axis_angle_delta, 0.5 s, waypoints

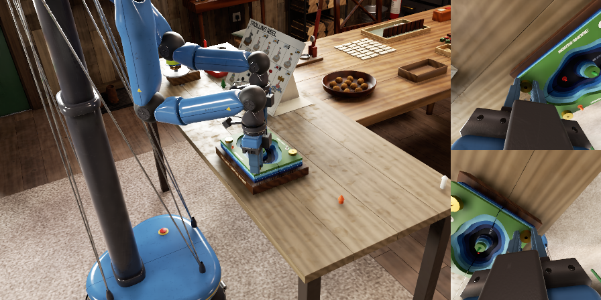R 293 -417 80, 0 0 -100, -71 -70 0, 23. L 429 -205 81, 0 0 -100, -78 -62 0, 25. Base. Camera -193 -1357 830, 32 78 -54, 90 -43 -8

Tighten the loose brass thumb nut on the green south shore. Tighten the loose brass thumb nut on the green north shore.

right position: -0.1 -0.1 0.0; rotation: 0.00 0.01 -1.00 63.4; gripper: 0.0
left position: 0.1 0.0 0.0; rotation: 0.00 -0.01 -1.00 63.6; gripper: 0.0
base: 0.0 0.0 0.0
